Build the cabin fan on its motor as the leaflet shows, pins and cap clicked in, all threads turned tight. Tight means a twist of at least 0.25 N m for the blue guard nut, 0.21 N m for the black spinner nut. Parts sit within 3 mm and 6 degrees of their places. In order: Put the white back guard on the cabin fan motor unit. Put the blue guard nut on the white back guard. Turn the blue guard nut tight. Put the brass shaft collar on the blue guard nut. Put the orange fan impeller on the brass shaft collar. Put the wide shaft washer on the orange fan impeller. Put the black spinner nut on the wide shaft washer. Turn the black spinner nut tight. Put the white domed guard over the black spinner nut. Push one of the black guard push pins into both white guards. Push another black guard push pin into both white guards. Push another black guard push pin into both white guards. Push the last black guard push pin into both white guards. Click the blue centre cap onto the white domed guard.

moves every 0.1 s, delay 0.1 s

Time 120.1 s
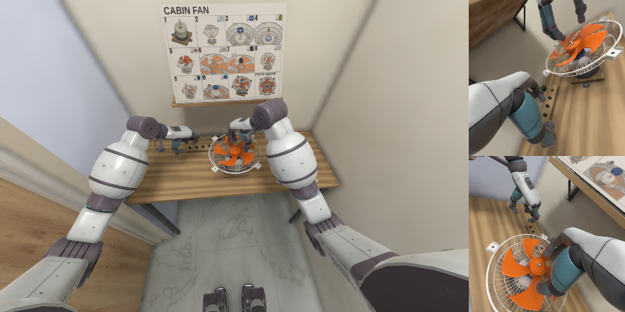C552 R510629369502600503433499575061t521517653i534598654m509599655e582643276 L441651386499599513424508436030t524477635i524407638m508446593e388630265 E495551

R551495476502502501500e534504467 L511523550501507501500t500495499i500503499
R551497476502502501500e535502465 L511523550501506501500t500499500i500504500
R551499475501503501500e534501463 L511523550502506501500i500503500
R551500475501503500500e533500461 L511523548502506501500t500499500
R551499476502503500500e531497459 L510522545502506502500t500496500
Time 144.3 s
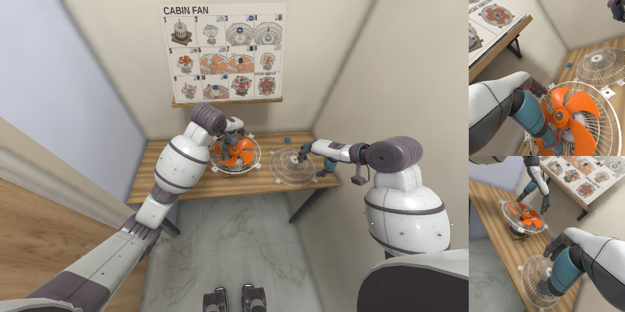C552 R576625337499599514443488581061t521518653i534598654m509599655e615641224 L498630374495599513442508419119t522513652i534374655m509370655e421638276 E495551

L487500508503502500500t500491501i500505500m500509500
L477500514506504500500t500488501i500507499m500512500
L467501519508505501500t500488500i500504498m500511500e476498491
L461504523510506501500t500490500m500511500e472497489
L460507527510506501500t500490500i500504499m500511500
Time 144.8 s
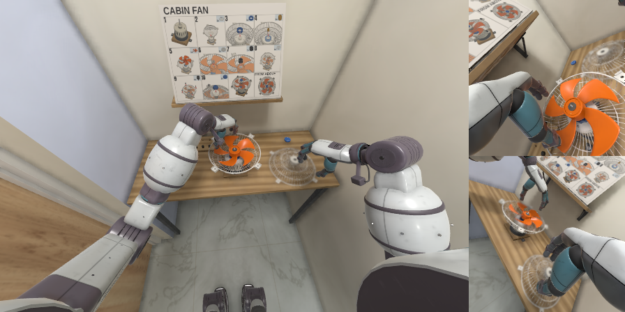C552 R576625337499599514443488581061t521518653i534598654m509599655e615641224 L484630383495597525436516425093t522498653i533384655m509385654e411637273 E495551

L462511530510506501500t500489500i500507500m500511500
L466516532510507501500t500488500i500510500m500511500
L473525533509507502500t500490500i501511500m500511500
L479531533508508502500t500490500i501511500m500511500
L488536532505509503500t500491500i500511500m500511500
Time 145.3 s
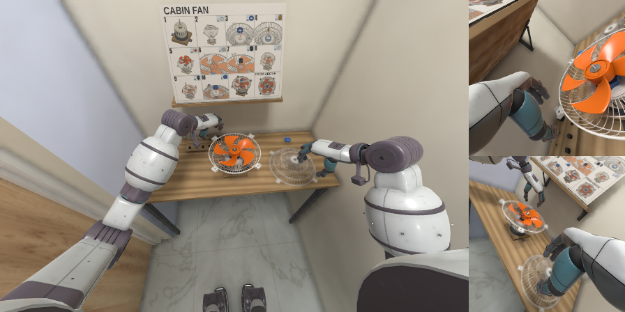C552 R576625337499599514443488581061t521518653i534598654m509599655e615641224 L468641401497591540426525438061t522482653i534398655m509403655e399633271 E495551

L495540531502509504500t500492500i500511500m500511500
L504538532499510505500t500492500i500511500m500505500
L511531534495511507500t500497500i500506500m500501500
L515522534493510508500t500498499i500501499m500503499
L517515531491509508500t500501500i500501500m500502500
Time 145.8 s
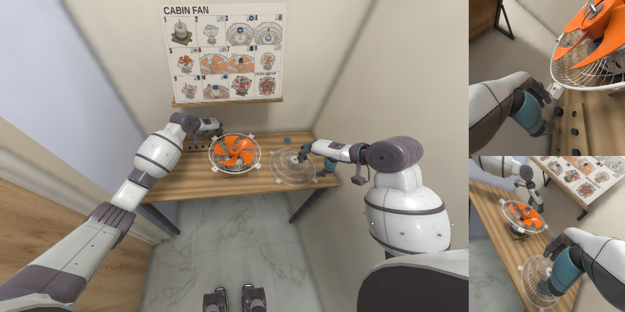C552 R576625337499599513443489581061t521518653i534598654m509599655e615641224 L471660420493593535412511453041t522473653i534410654m509413654e404624287 E495551

L515513522493507506500t500497500i500504500m500502500
L509511512496504503500t500499500i500501500
L503512503498502501500t500495500i500502500m500502500
Lt500498500i500502500m500501500
Lt500498500i500501500
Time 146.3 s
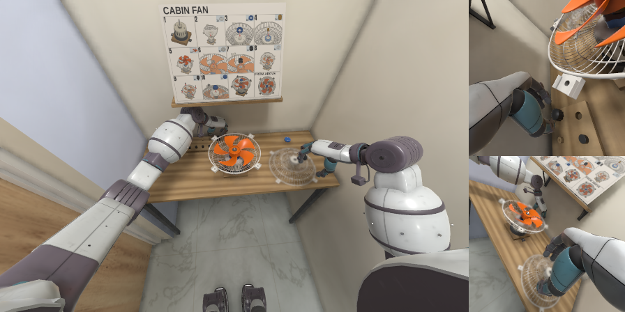C552 R576625337499599513443488581061t521518653i534598654m509599655e615641224 L474665425491595530409505458035t522470653i534413654m509415654e412618297 E495551

Lt499500500
Li500501500
Li500501500
hold
hold
L501508501500500501500
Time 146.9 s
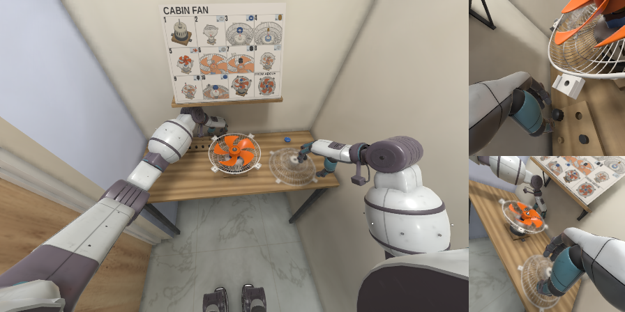C552 R576625337499599514443488581061t521518653i534598654m509599655e615641224 L474664425491595530409505458034t521469653i534414654m509415654e412619297 E495551

L502516501
L503519500
L501517500500499500500
L500513500
L499509499
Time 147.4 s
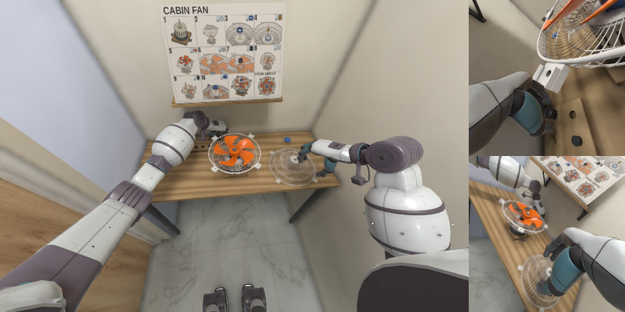C552 R576625337499599513443488581061t521518653i534598654m509599655e615641224 L474673425490595530410504457034t521469653i534414654m509415654e414620296 E495551

L500505500
hold
Lt501501500
hold
hold
hold
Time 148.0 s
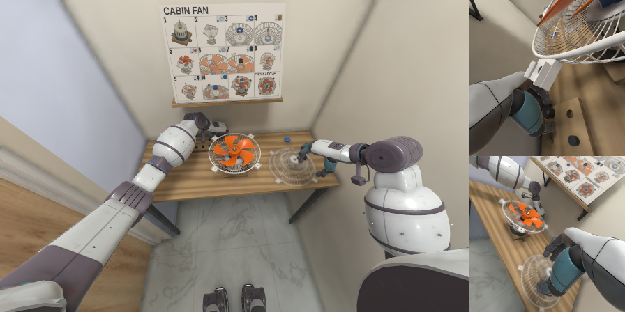C552 R576625337499599514443488581061t521518653i534598654m509599655e615641224 L474674425490595530410504457035t521470653i534414654m509415654e415620296 E495551

hold
L500501500t501498500i500503500m500503500
L500500500t501496500i500504500m500505500
Li500504500
Lt501496500i500504500m500505500
Lt500497500i500504500m500505500
Lt500497500i500504500m500505500
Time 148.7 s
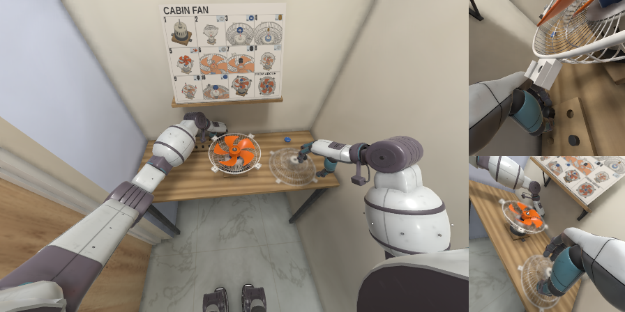C552 R576625337499599514443488581061t521518653i534598654m509599655e615641224 L474673425490595530410504457025t521466653i534420654m509421655e414620296 E495551

Lt500501500i500504500m500499499
Li500504500m500499499
Li500502500
L499500500t501493499m500504499
L499497500t502488498i499502499m500506499
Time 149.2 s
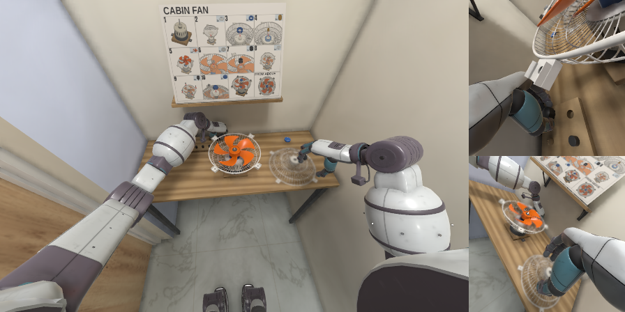C552 R576625337499599514443488581061t521518653i534598654m509599655e615641224 L474673425490595530410504457025t521468653i534424655m509420654e414620296 E495551

L500494500t501492498i499501499m500504499
L500491501t501492499i499503499m500505499
L500491500t500492498i499504498
L500489500t500491498i499505499m500506498
L500489500
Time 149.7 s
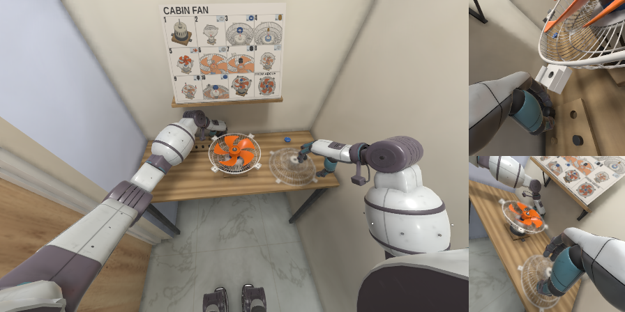C552 R576625337499599514443488581061t521518653i534598654m509599655e615641224 L474669425490595530410504457022t521465653i533423654m509422655e413620297 E495551

L500492500
hold
hold
hold
L491497495501498499500
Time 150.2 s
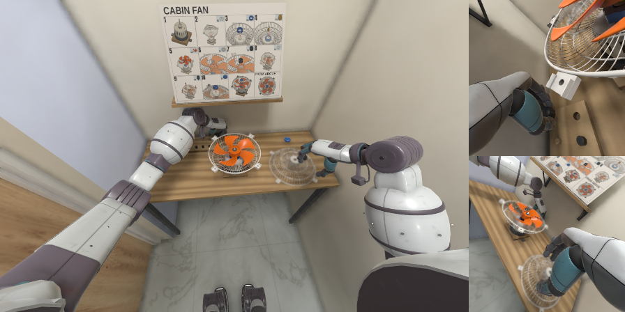C552 R576625337499599514443488581061t521518653i534598654m509599655e615641224 L474667425490595530410504457022t521465653i533423655m509422654e413619297 E495551

L482495488501496499500
L471492481501495498500t500490498
L465488476502493497500t500489498m499506498
L463487470502492497500t500488497
L466484466502492497500t501487496i500505498m499507497
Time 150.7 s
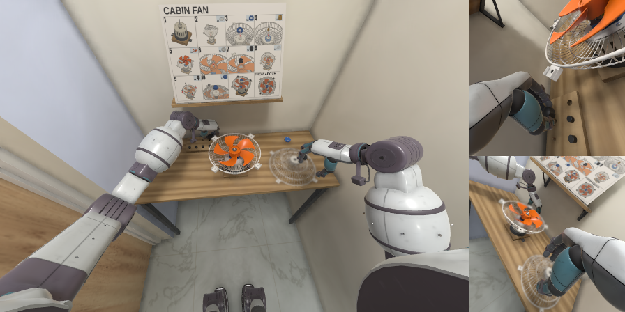C552 R576625337499599514443488581061t521518653i534598654m509599655e615641223 L459662414490594532415509448022t521465653i533423655m509422654e398624283 E495551

L474477464501492498500e473510464
L484472463500492499500t501487497i499506498
L497468463499491500500
L507466465497491502500
L518466468497492502500
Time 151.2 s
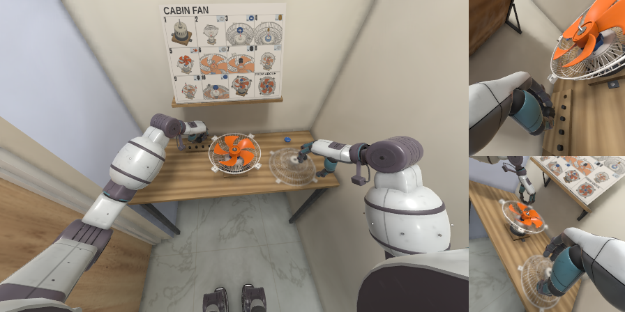C552 R576625337499599514443488581061t521518653i534598654m509599655e615641224 L454644393485594530426510434021t521465653i533424654m508422654e388628268 E495551

L527467472497492502500
L536471476497491502500
L542475479498491502500
L546480482498492502500
L549485484498492501500
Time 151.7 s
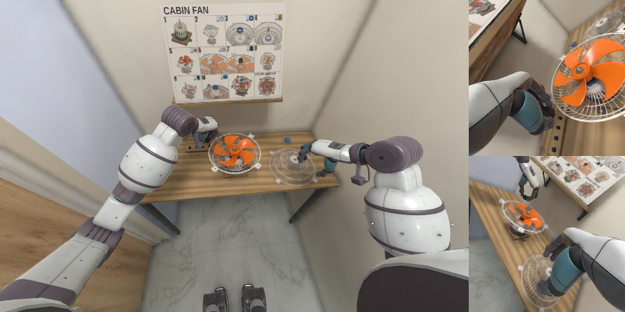C552 R576625337499599513443488581061t521518653i534598654m509599655e615641224 L471632381479595525435506424021t521465653i533424654m508422654e398631273 E495551

L551491486499492501500
L551496487500492501500
L548499488500492501500
L543503490500494500500
L530507493500496500500
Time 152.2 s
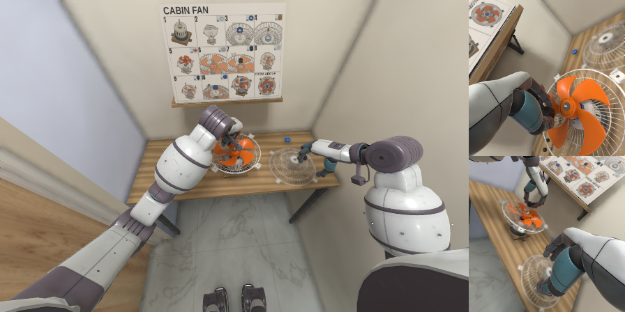C552 R576625337499599513443488581061t521518653i534598654m509599655e615641224 L497630374475595521447505415021t521465653i533424654m508422654e420636280 E495551

L516509496e507500503
L506506498500499500500e498497504
hold
L500500500
hold
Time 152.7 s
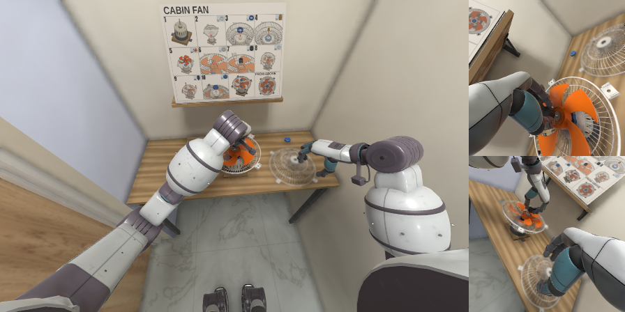C552 R576625337499599514443488581061t521518653i534598654m509599655e615641224 L501632373474595520449505414021t521465653i533424654m508422654e421636280 E495551

hold
Lt500487497
hold
hold
L499502499
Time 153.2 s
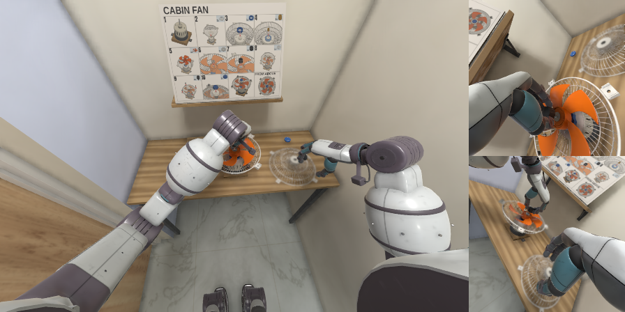C552 R576625337499599514443488581061t521518653i534598654m509599655e615641224 L501632373475595520449505414021t521465653i533424654m508422654e421636280 E495551

L498504498
L498503498
L499501499
hold
hold
hold
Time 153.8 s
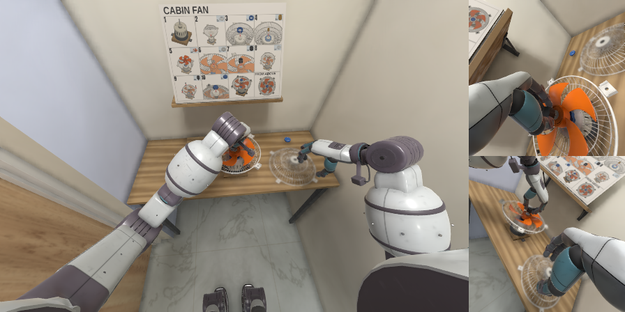C552 R576625337499599514443488581061t521518653i534598654m509599655e615641224 L500633372475595520449505414021t521465653i533424654m508422654e421636279 E495551

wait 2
L500502500
L500505500
L500506500
L500506500
L500506500
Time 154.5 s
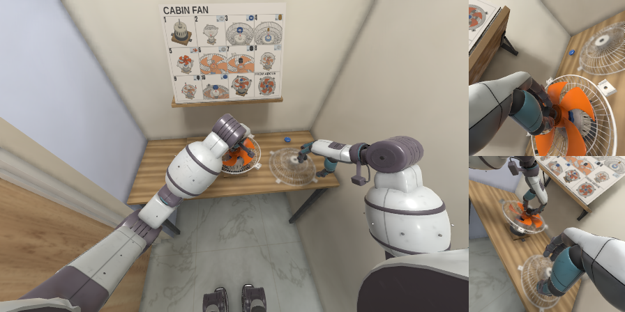C552 R576625337499599514443488581061t521518653i534598654m509599655e615641224 L501635372475595520449505414021t521465653i533424654m508422654e420637278 E495551

L500505500
L500503500
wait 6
Lt500494499i500503500m500504499
Lt501500500i500501500m500501500
Lt500501500i500499500m500499500
hold
